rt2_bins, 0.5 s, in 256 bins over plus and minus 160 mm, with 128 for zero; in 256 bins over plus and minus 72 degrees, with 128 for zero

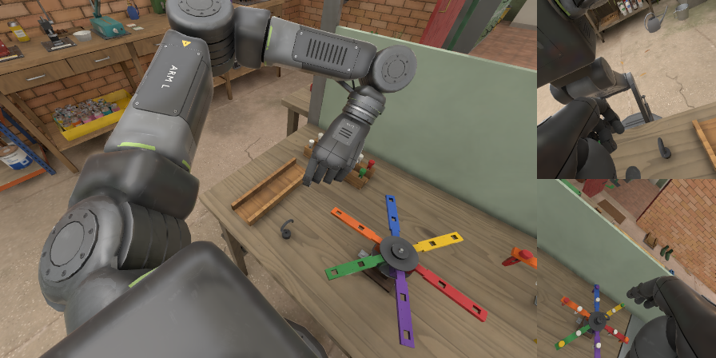R 416 -286 510, 0 0 -100, 100 0 0, 96, tips 15 -12 123, 21 106 124, 4 106 125, -13 107 122, -28 104 102. L 351 214 238, -3 18 -98, 98 20 1, 28, tips 16 -18 109, 16 -78 112, 6 -43 77, -10 -40 67, -22 -39 60. Base. Head 45 48. Camera 58 56 588, 45 47 -75, 71 -71 -2

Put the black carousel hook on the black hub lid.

0 128 127 128 128 128 128 0 128 128 128 128 128 128 128 128 128 128 128 128 128 128 128 128 128 128 128 128 128 0 126 150 135 132 108 133 127 81 160 126 80 171 122 81 165 128 128 128 128 128
